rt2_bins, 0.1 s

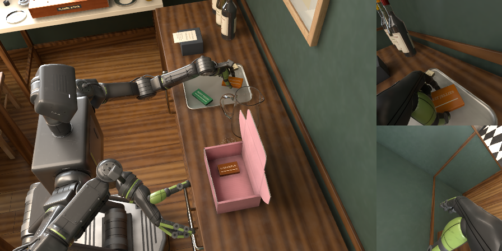R 388 -367 395, 100 -3 -9, -5 -94 -33, 96, tips 15 -12 123, 21 106 124, 4 106 125, -13 107 122, -28 104 102. L 673 376 45, 40 -17 -90, -40 -92 -1, 32, tips 15 -14 124, 15 -79 125, 6 -44 64, -9 -41 58, -21 -40 52. Base. Camera 384 -753 1243, 4 60 -80, 99 -14 -6

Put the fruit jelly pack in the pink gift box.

0 128 128 128 128 128 128 0 128 128 128 128 128 128 128 128 128 128 128 128 128 128 128 117 121 136 128 128 125 209 128 128 128 128 128 128 128 128 128 128 128 128 128 128 127 128 128 128
